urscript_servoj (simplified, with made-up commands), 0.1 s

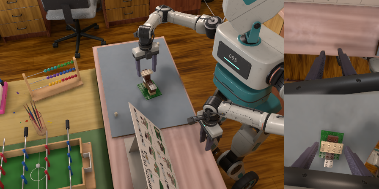R joints 72 69 -58 114 -90 106 -40, 397 -345 946, 0 0 -100, -99 13 0, 77. L joints 110 43 -109 111 102 -81 56, 420 180 927, 0 0 -100, -16 -99 0, 37. Torso joints 327. Base. Camera 1040 728 2112, -34 -59 -73, -85 52 -3
right: servoj([1.2537, 1.2126, -1.0200, 1.9879, -1.5688, 1.8483, -0.6945])
right: rq_move(101)
left: servoj([1.9281, 0.7546, -1.8955, 1.9432, 1.7875, -1.4105, 0.9717])
left: rq_move(181)
set_torso([0.327])
set_base([0.000, 0.000, 0.0000])

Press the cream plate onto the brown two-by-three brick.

right: servoj([1.2898, 1.1689, -1.0110, 1.9549, -1.5592, 1.8920, -0.6388])
left: servoj([1.9273, 0.7547, -1.8959, 1.9428, 1.7870, -1.4099, 0.9712])
